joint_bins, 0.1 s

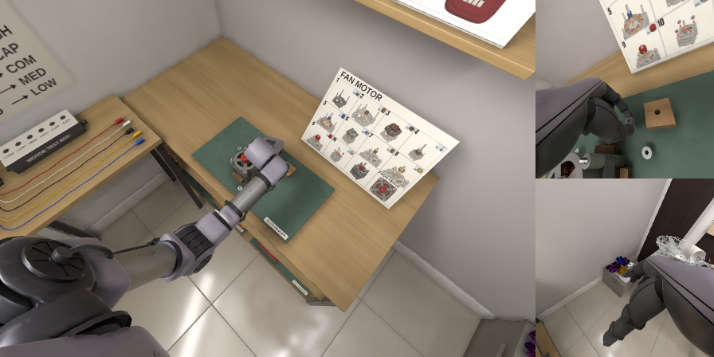R joints -3 7 135 -21 -100 67, 403 -362 246, 31 13 -94, 38 -92 0, 96, tips 15 -12 123, 26 105 124, 5 106 125, -16 106 122, -40 102 103. L joints 16 5 76 -10 -57 26, 574 349 42, 1 0 -100, -92 -38 0, 3, tips 15 -33 124, 21 -58 126, 5 -44 70, -11 -40 61, -27 -38 56. Torso joints 480. Base. Head 43 63. Camera 206 43 833, 33 31 -89, 68 -73 0

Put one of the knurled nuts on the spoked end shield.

128 128 128 128 128 128 255 128 128 128 128 128 128 128 128 128 128 128 128 128 128 128 128 128 132 129 124 127 0 128 128 128 128 128 128 128 128 128 128 128 128 128 128 128 128 128 128 128 128 128
